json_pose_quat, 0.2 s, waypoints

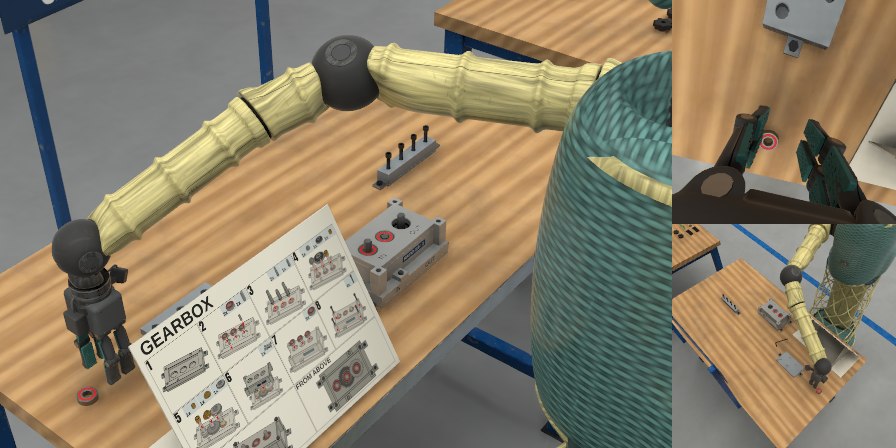R 819 254 64, -1 0 -100, -99 14 1, 48. Base. Camera -147 1079 1242, 43 -68 -60, -85 -52 -2
{"arm": {"position": [0.819, 0.254, 0.064], "rotation": [0.005, 0.654, -0.756, -0.004], "gripper": 0.048}, "base": [0.000, 0.000, 0.000]}

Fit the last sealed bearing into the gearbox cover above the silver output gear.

{"arm": {"position": [0.835, 0.286, 0.058], "rotation": [-0.001, 0.654, -0.756, -0.001]}}
